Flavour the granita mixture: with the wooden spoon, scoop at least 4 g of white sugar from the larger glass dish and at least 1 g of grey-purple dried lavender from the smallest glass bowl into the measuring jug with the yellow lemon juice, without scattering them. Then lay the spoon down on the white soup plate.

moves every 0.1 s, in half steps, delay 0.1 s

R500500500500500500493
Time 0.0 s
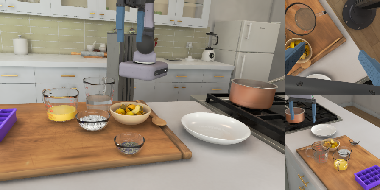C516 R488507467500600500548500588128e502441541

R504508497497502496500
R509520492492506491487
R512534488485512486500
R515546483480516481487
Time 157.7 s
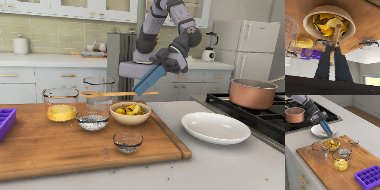C516 R495543418434563459552500415010e522461509

R462498515502518498500
R464498514502518498500
R466496514502516498500
R466494514501514496500
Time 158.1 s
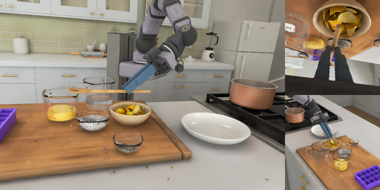C516 R487543421429564469540500408010e520462507

R468492512503514493500
R467492510503514491500
R469492510503512491500
R475492508503510491500
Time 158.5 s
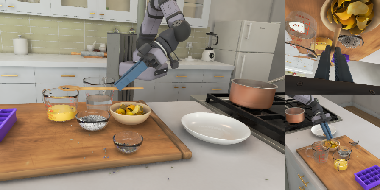C516 R480541423430568478530500405010e516462507

R483492507503508491500
R492494503501504494500
R498498500
hold
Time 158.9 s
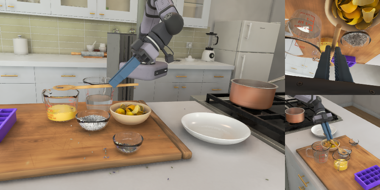C516 R476540425433572483525500403010e513461507

hold
hold
hold
R501496496495504495500
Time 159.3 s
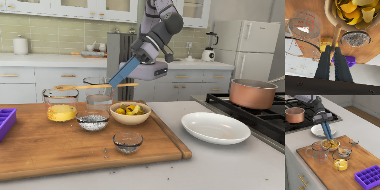C516 R476540425433572483525500403010e513461507

R500490490490508488500
R500486488485510484500
R500488488483512485500
R502486487481514483500
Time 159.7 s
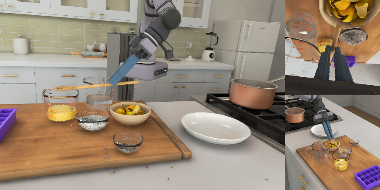C516 R476538423438576481519491402010e512460508

R501482484480514479500
R498480486478514478500
R496480487478514478500
R494480489478516478500
